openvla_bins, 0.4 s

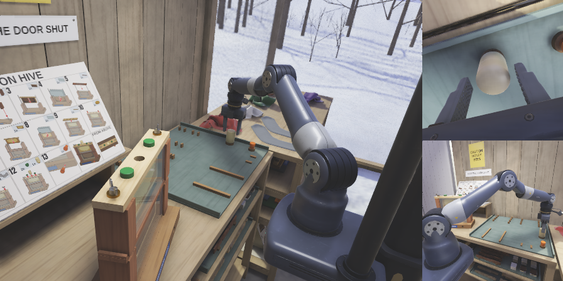R 98 -48 1420, -9 90 43, 89 26 -36, 58. Base. Camera 639, 9 -90 -43

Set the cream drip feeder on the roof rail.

127 137 132 128 128 128 135 128 128 128
